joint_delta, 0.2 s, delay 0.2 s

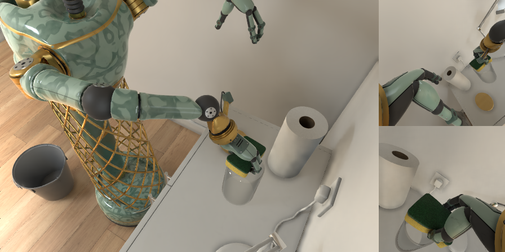R joints 106 5 58 55 92 48 -113, 571 -35 212, 1 16 -99, 99 -14 -1, 44, tips 13 10 104, 18 67 105, 4 67 106. L joints 131 39 91 90 93 94 -129, 431 151 425, 0 0 -100, -100 0 0, 81, tips 13 10 103, 18 -89 104, 3 -89 105. Torso joints 736. Camera 640 -409 848, -31 50 -81, 85 52 0

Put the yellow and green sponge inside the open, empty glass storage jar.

R470459511420512503469480t500508500i500495500m500496499 L501499501501501501502500
